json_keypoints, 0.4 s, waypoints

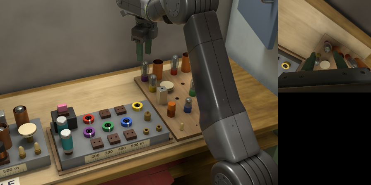R 686 -92 945, 0 1 -100, 52 -86 -1, 51. Base. Camera -268 468 1575, 70 -40 -59, -49 -87 1
{"arm": {"points": [686.8, -92.9, 1064.8, 668.2, -62.1, 945.0, 704.7, -122.5, 944.6]}, "base": [0.0, 0.0, 0.000]}

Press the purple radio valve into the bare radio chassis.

{"arm": {"points": [690.2, -100.9, 1058.5, 670.8, -72.1, 938.3, 710.1, -130.7, 938.6]}}
